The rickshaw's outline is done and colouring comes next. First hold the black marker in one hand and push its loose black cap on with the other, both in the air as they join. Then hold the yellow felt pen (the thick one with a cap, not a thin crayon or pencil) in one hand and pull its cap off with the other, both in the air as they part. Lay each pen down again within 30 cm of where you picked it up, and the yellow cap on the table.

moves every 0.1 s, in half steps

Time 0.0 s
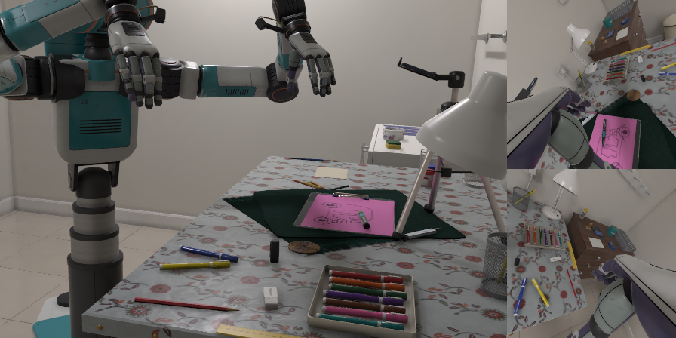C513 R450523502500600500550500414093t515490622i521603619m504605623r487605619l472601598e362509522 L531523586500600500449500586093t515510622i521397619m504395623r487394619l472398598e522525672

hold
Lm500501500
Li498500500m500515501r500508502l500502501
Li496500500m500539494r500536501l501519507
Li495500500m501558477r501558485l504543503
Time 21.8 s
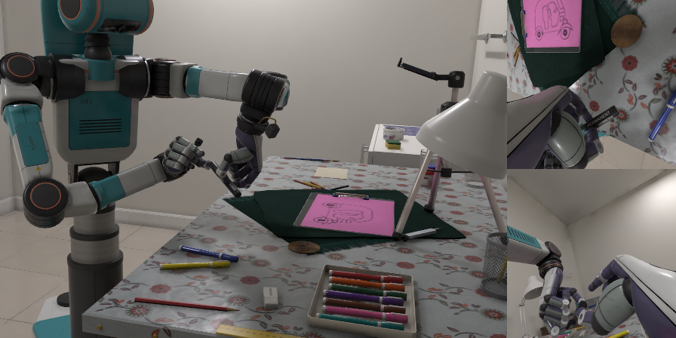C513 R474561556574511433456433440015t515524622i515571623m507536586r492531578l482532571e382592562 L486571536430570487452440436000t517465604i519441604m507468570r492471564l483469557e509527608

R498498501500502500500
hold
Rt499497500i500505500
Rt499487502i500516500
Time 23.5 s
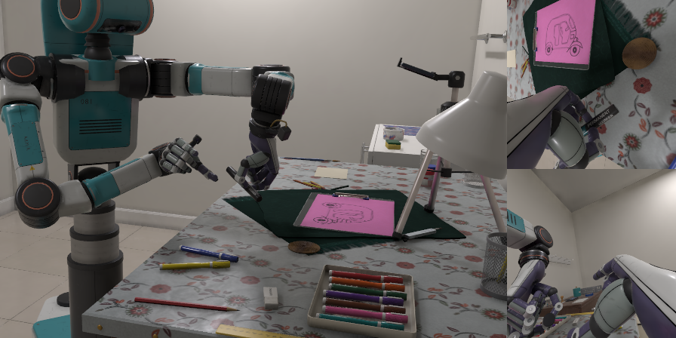C513 R474564548571529436466435432055t515496622i516597620m506536587r491531578l482532570e379592559 L499576543441580490442449436000t519465604i519441604m507468570r492471564l483469557e513522613

R499514447522496529500t500504500i500496501e488488475 L584526544503506470500
R500514444522498529500t499505500i499495501e491484473 L584526544503504470500
R500514444522498529500t499505500i499494498e495484475 L581526543504504472500
R501514446522496529500t500505499i500494495e496482477 L582526545504504472500
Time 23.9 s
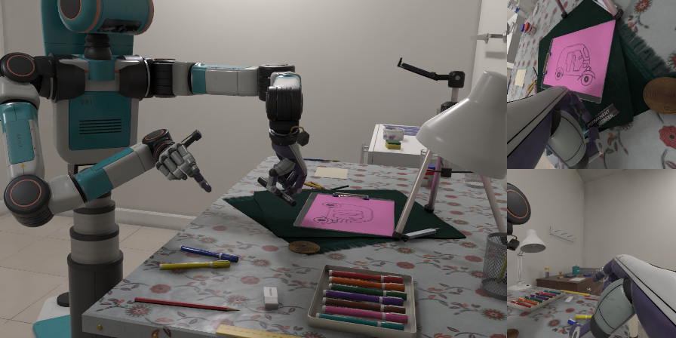C513 R474569536564554445481442421047t515502622i515591621m506536587r491531578l482532570e377589554 L518582552459591494430464438000t519465604i519441604m507468570r492471564l483469557e517522621

R501516446523496531500t500504498i500495494e500480477 L582528545504506472500
R500516444522498529500t500505494i500495493e505478476 L581528543503506470500
R500516444522498529500t500505493i500495493 L581528543503504470500
R502516443522496529500t500505492i501495493 L581526543504504472500
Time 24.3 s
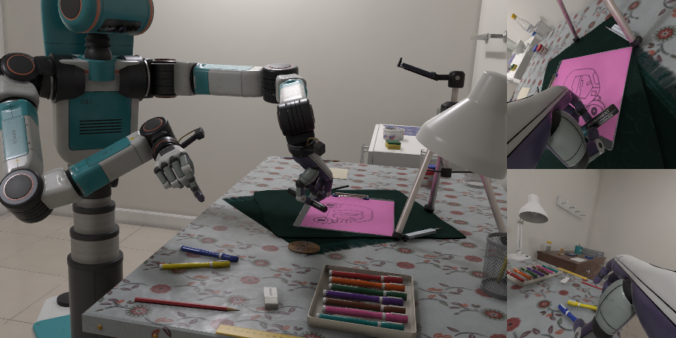C513 R473573524550575458495454411037t515508617i515584613m506536587r491531578l482532570e377584549 L537589561479598497422482440000t519465604i519441604m507468570r492471564l483469557e519523628

R503514445522496529500t500506492i501496493 L576526543503504473500e508500525
R503514445522496529500t500506493i501496495 L569528539504504475500e506504522
R501516446522496529500t501506495i501496497 L554528529502502480500e504510514
R502518443523496531500t501505497i501496499 L534530519502502487500
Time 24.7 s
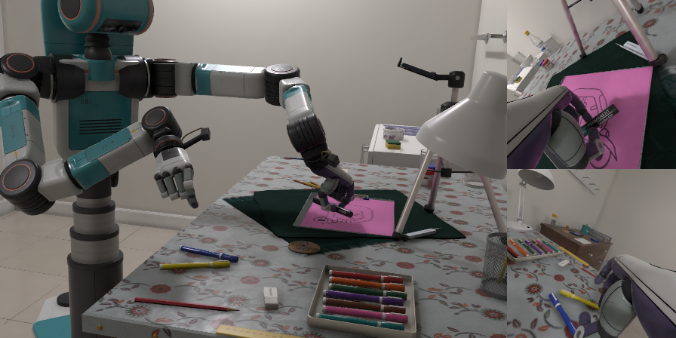C513 R473577514535589472506468406028t515515608i516579606m506536587r491531578l482532570e380578544 L552594569495600500418496442000t519465604i519441604m507468570r492471564l483469557e521525633

R502516443522498529500t501504498i500496500 L518524511500502493500
R503516445522498529500t501504498i500495500 L506520506
R503520445519496528500t500504498i500495500 L501514502
R503522450518496527500t501504498 L500508500t501488493i503512493
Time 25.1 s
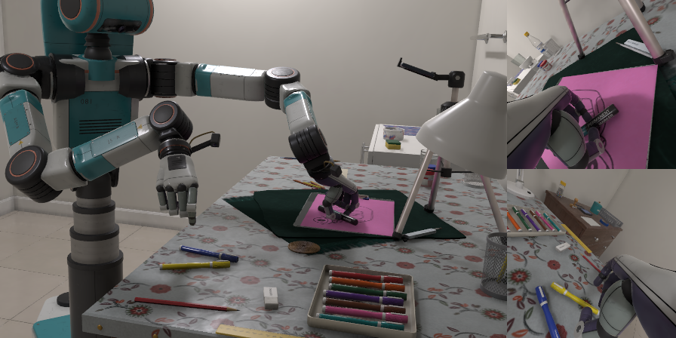C513 R473583501512599490514489402019t517521605i517573606m506536587r491531578l482532570e387569541 L556600571500600500418500443000t519465604i519441604m507468570r492471564l483469557e521527633

R500522461515498521500t500504499i500497500 Lt500496498i501504498r500500499
R503522473511498515500t501504499i501495498m500500499r500500499 Lt500501500i499500500r500500501
R501520486t500501500i500499500m500501500 L497500499i499500500r499500500
R500512493501500502500t500501500i500498499m500501500 L498494501t500501500i499500500r500500499
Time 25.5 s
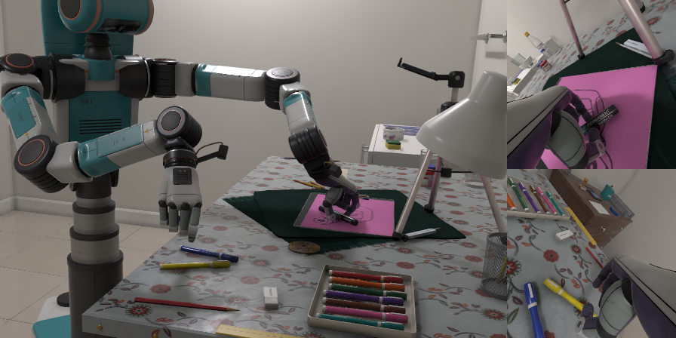C513 R473588495500600500516500401012t517525604i518569605m506536586r491531578l482532570e391564540 L556600570500600500418500443000t519466605i518439605m507468570r492471565l483469557e521527633

R499506498i500501501m500500501 L498482501t500501500i500499500r500500499
Ri500501500 L498468501t500503500i499498500
R499498503500500500500 L498458501t499507500i499493500m500500504r500500503l500500503
L500458500t499509499i499491500m500500507r499499507l500500505
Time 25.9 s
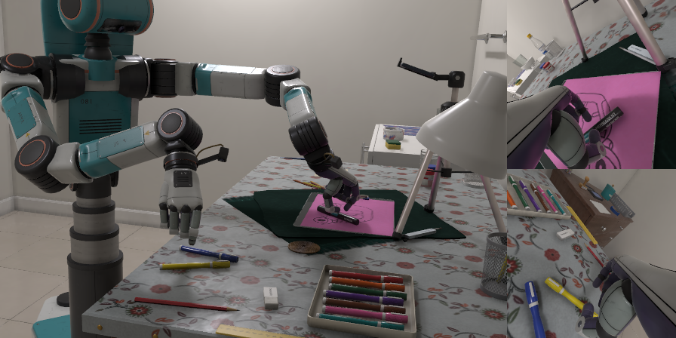C513 R473588495500600500516500401013t517525604i517570605m506536587r491531578l482532570e392564541 L556595571500600500418500443001t519468605i518437605m507468570r492471564l483469557e521524635

L499468498t499506499i499494500m500498511r499499505l500499510
L499478498l500500506
L499488498m500497509r500499503
R498498501 Lt500499500m500499503r500499503l500499502
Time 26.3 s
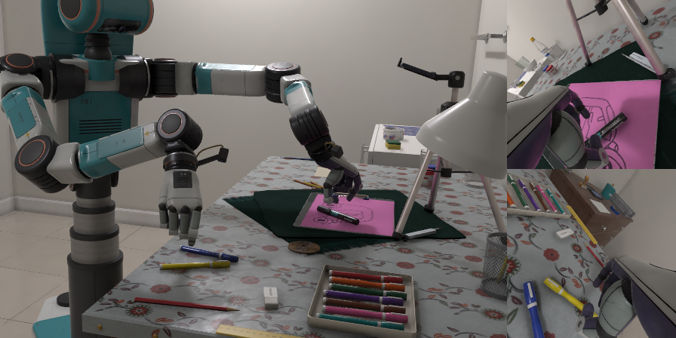C513 R473589494500600500516500401013t517525604i517570605m506536587r491531578l482532570e392564540 L556589571500600500418500443013t518476604i517430605m507466581r492470571l482469564e521523635

Lm500499503r500499503l500499502
L499498503m499499503r500499503l500499502
Lr500499503l500499502
Lr500500503l500499505
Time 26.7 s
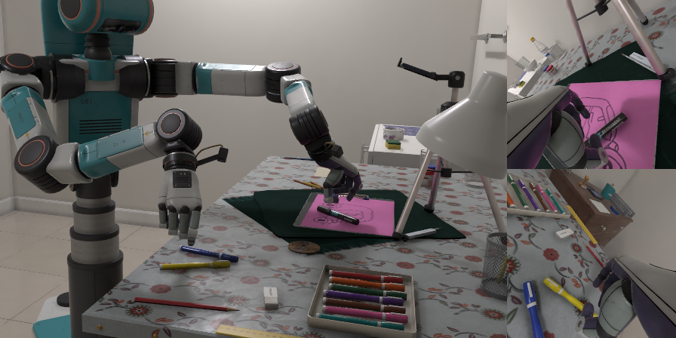C513 R472589494500600500516500401013t517525604i517570605m506536587r491531578l482532570e391564540 L556589571500600500418500443013t518475604i517430605m506464587r492469576l482468567e521523636

R501500502
R504500502 Lm500499500
hold
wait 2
Lt500501501i500499502
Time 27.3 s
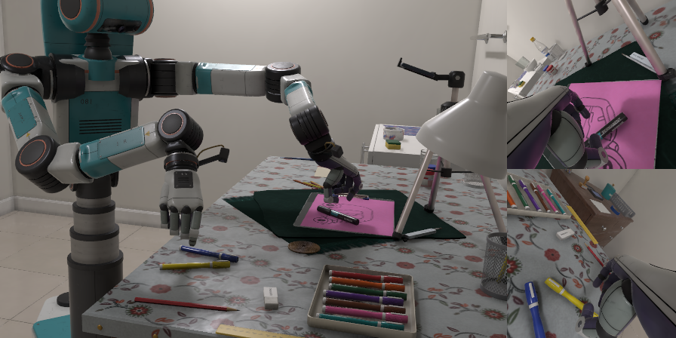C513 R473589495500600500516500401013t517525604i517570605m506536587r491531578l482532570e392564541 L556589571500600500418500443013t518475604i517429605m506464586r492469578l482467571e521523636

Lt500505506i498492509
Lt501516515i498480514
Lt500527516i499474511
Lt497528511i500479505
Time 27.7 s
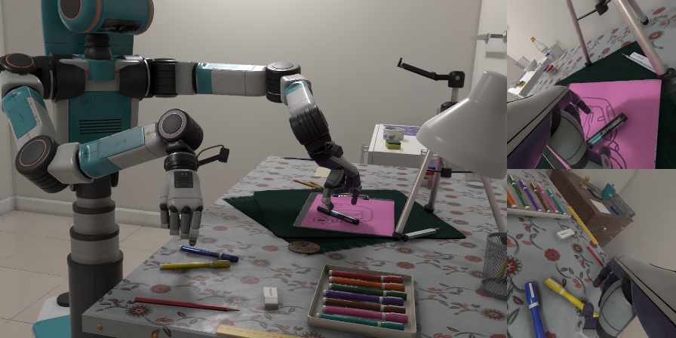C513 R473589495500600500516500401013t517525604i517570605m506536587r491531578l482532570e392564541 L556589571500600500418500443046t518495620i515406620m506464587r492469578l482467571e521523636

Lt497520504i500488500
Li500494499
hold
hold
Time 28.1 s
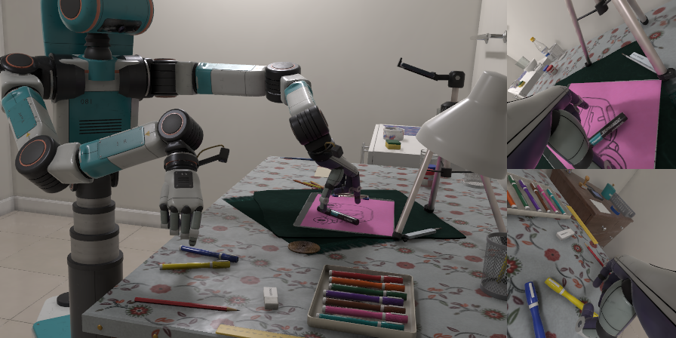C513 R473589495500600500516500401013t517525604i517570605m506536587r491531578l482532570e392564541 L556589571500600500418500443064t515510622i515397619m506464587r492469578l482467571e521523636

R500504500t500503500i500497500 Lt499499500i500501500
R500510500t500503499i500497499m500500499r500500499 Lt500492501i500507502m500501499r500500498l501500499
R500520500t501501500i500499500r500500499 Lt500499500i500501500m501500500r499500500l501500500
R502528499500498500500i500499500 Lt500497500i500501501
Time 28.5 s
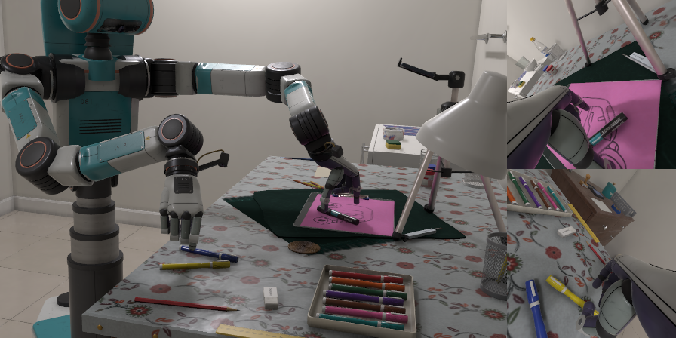C513 R473592494500600500516500401010t517527604i518568605m506536586r491531578l482532570e392565541 L556589571500600500418500443058t515506623i515401620m506464586r491469578l482468570e521523636

R502534499t501505498i501493497m500499498r500499498l501500499e494508501 Lt500498499m500500501l500500501
R502536499t499500500i500499500m500500501r499500500l500501501 Lt500495500i500502501
R500530500t500502500i500499500m500500501r499500500l500501501 Li500505502r500500499
R500524500t500499501i500502502r500501500 Lt500495500
